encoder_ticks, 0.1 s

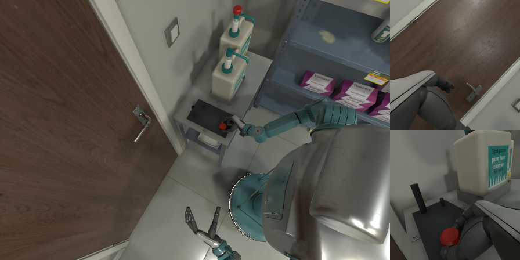R joints -7 39 -35 104 -45 -53 157, 423 -298 26, 71 32 -63, 42 -91 2, 22, tips 15 20 124, 16 71 125, 6 43 72. L joints -20 48 -20 124 47 21 69, 377 160 261, 35 -93 7, -92 -36 -12, 96, tips 15 12 123, 21 -106 124, 4 -106 125. Torso joints 302. Base. Camera 362 143 1131, 18 -31 -93, -94 -35 -6
1969,2492,1652,3236,1535,1442,3840,22,15,20,124,16,71,125,6,43,72,1825,2597,1820,3461,2579,2283,2833,96,15,12,123,21,-106,124,4,-106,125,302,0,0,2048

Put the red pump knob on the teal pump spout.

1946,2500,1694,3303,1579,1421,3778,7,17,41,120,18,51,120,6,43,69,1826,2597,1817,3458,2578,2284,2834,96,15,12,123,21,-106,124,4,-106,125,303,0,0,2048
